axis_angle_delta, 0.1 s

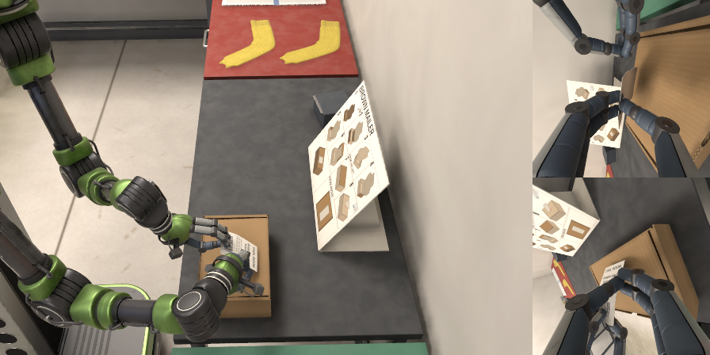R 602 -204 150, 29 60 -74, -32 -67 -67, 0, tips 0 -4 145, 12 4 147, -12 4 146. L 552 -130 163, 91 0 -42, -42 0 -91, 0, tips 0 5 144, 12 -6 146, -12 -6 146. Base. Camera 634 -901 1151, 2 70 -71, 100 -4 -1

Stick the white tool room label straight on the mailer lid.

right position: 0.3 2.4 -0.9; rotation: -0.06 -0.69 -0.72 0.1; gripper: 0.0; thumb: 0.0 0.0 0.0; index: 0.0 -0.2 -0.1; middle: 0.0 -0.2 -0.1
left position: -1.0 0.1 -2.4; rotation: 0.10 0.98 0.17 0.7; thumb: 0.0 -1.7 -0.9; index: 0.0 1.8 -0.9; middle: 0.0 2.0 -1.1
base: 0.0 0.0 0.0
